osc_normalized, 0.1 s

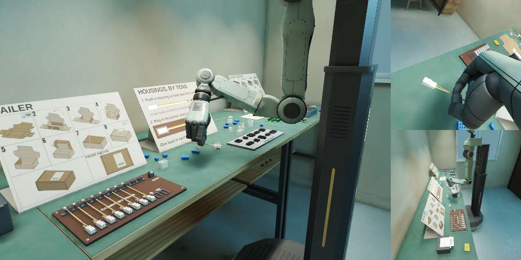R 310 209 853, 1 -1 -100, -32 95 -1, 0, tips 22 48 129, 25 62 131, 8 53 80, -13 50 71. Base. Camera -208 944 1157, 57 -78 -26, -81 -59 -2

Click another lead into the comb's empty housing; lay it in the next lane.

[-0.052, 0.120, -0.054, 0.003, -0.003, 0.103, 1.00, 0.000, 0.000, 0.000, 0.000, 0.000, 0.000, 0.000, 0.000, 0.000, 0.000, 0.000, 0.000, 0.000, 0.000, 0.000]
